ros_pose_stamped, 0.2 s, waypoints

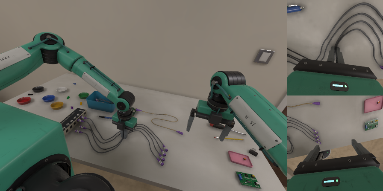R 461 -470 987, 0 0 -100, 0 -100 0, 110. L 479 -133 812, 1 0 -100, -10 -99 0, 7. Base. Camera 15 -333 1346, 84 22 -50, 31 -95 10
right_pose: {position: {x: 0.4613, y: -0.4704, z: 0.9874}, orientation: {x: -1.000, y: 0.000, z: 0.001, w: 0.001}}
right_gripper: {position: 0.1100}
left_pose: {position: {x: 0.4791, y: -0.1334, z: 0.8122}, orientation: {x: 0.999, y: -0.052, z: 0.007, w: 0.002}}
left_gripper: {position: 0.0066}
base: {forward: 0.0000, left: 0.0000, turn_left: 0.000}

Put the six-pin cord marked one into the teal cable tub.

right_pose: {position: {x: 0.4614, y: -0.4703, z: 0.9874}, orientation: {x: -1.000, y: 0.000, z: 0.001, w: 0.000}}
left_pose: {position: {x: 0.4794, y: -0.1333, z: 0.8113}, orientation: {x: 0.999, y: -0.052, z: 0.007, w: 0.001}}
base: {forward: 0.0000, left: -0.0001, turn_left: 0.000}
